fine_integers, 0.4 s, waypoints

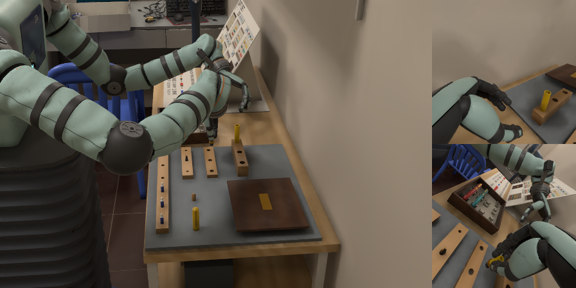R 481 -7 91, 2 9 -100, 18 98 9, 2, tips 13 30 104, 20 45 105, 5 45 106. L 553 144 95, -19 -68 -71, -96 26 0, 33, tips 12 -17 105, 20 -62 106, 6 -63 106. Base. Camera 391 -1082 661, 8 87 -48, 100 -9 0
48124,-727,9091,2865,31087,1407,240,1278,2954,10406,2000,4451,10524,516,4456,10552,55334,14437,9477,14831,-19428,6122,3302,1225,-1676,10495,2013,-6202,10581,586,-6275,10553,0,0,0

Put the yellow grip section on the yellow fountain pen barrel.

53208,2954,12982,2837,31150,1392,0,1377,3843,10193,1920,4072,10380,507,4102,10342,55302,11570,10415,15868,-17544,7708,3575,1237,-1519,10488,2011,-6322,10578,582,-6399,10550,-1,-1,0
